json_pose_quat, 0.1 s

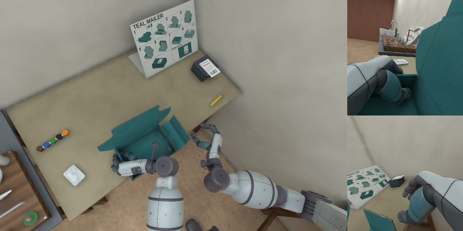R 560 -288 95, 83 -6 -55, 8 -97 23, 44, tips 21 26 153, 30 90 155, 6 90 155. L 699 79 28, 72 5 -70, -4 -99 -12, 4, tips 24 -45 153, 30 -70 155, 6 -69 154. Base. Camera 486 118 950, 22 -37 -90, -62 -76 16
{"right": {"position": [0.560, -0.288, 0.095], "rotation": [0.084, 0.876, 0.092, 0.465], "gripper": 0.044, "thumb": [0.021, 0.026, 0.153], "index": [0.030, 0.090, 0.155], "middle": [0.006, 0.090, 0.155]}, "left": {"position": [0.699, 0.079, 0.028], "rotation": [0.047, -0.920, 0.044, -0.386], "gripper": 0.004, "thumb": [0.024, -0.045, 0.153], "index": [0.030, -0.070, 0.155], "middle": [0.006, -0.069, 0.154]}, "base": [0.000, 0.000, 0.000]}

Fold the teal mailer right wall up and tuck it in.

{"right": {"position": [0.568, -0.275, 0.072], "rotation": [0.073, 0.877, 0.086, 0.467], "thumb": [0.020, 0.025, 0.153]}, "left": {"position": [0.700, 0.080, 0.016], "rotation": [0.055, -0.911, 0.046, -0.407], "gripper": 0.000, "thumb": [0.023, -0.056, 0.149], "index": [0.029, -0.058, 0.151], "middle": [0.006, -0.064, 0.152]}}
